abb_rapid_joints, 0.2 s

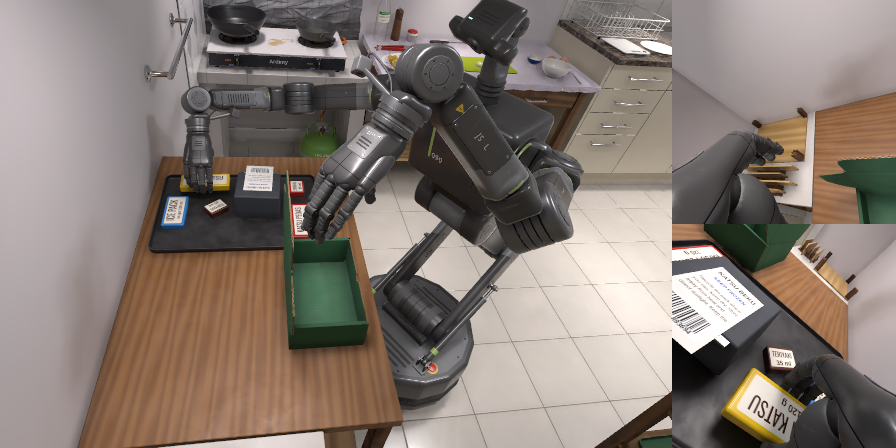R joints 66 55 -43 54 98 -85 -71, 549 -459 41, 0 -1 -100, 48 88 -1, 54, tips 15 11 124, 21 79 125, 4 79 125, -13 79 122, -28 76 109. L joints 110 19 -53 66 58 -106 35, 601 140 397, 0 0 -100, -100 0 0, 96, tips 15 12 123, 21 -106 124, 4 -106 125, -13 -107 122, -28 -104 102. Torso joints 235. Base. Camera 934 473 801, -52 -53 -68, -77 63 10
T_ROB_R: MoveAbsJ [66.1,55.2,-42.5,53.8,97.7,-85.3,-70.6], vmax, fine, tool0;
T_ROB_R: g_MoveTo 53.5;
T_ROB_R: Set_thumb [15.2,10.6,124.3];
T_ROB_R: Set_index [21.2,78.9,125.3];
T_ROB_R: Set_middle [3.7,79.2,125.1];
T_ROB_R: Set_ring [-12.5,79.1,122.0];
T_ROB_R: Set_little [-28.0,75.8,109.1];
T_ROB_L: MoveAbsJ [110.5,18.8,-53.0,65.8,57.7,-106.0,35.4], vmax, fine, tool0;
T_ROB_L: g_MoveTo 96.0;
T_ROB_L: Set_thumb [15.1,12.0,123.1];
T_ROB_L: Set_index [21.1,-105.7,124.2];
T_ROB_L: Set_middle [4.0,-106.2,125.3];
T_ROB_L: Set_ring [-12.5,-106.9,121.5];
T_ROB_L: Set_little [-28.1,-104.4,102.2];
Set_torso [235.2];
Set_base [0.0,0.0,0.0];

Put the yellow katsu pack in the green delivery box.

T_ROB_R: MoveAbsJ [67.9,55.5,-42.2,54.3,97.3,-87.1,-69.2], vmax, fine, tool0;
T_ROB_R: g_MoveTo 38.9;
T_ROB_R: Set_thumb [15.7,24.3,122.7];
T_ROB_R: Set_index [21.0,71.4,124.4];
T_ROB_R: Set_middle [3.8,75.8,124.4];
T_ROB_R: Set_ring [-12.4,77.7,121.8];
T_ROB_R: Set_little [-28.0,75.6,109.1];
Set_base [-0.1,0.3,0.0];
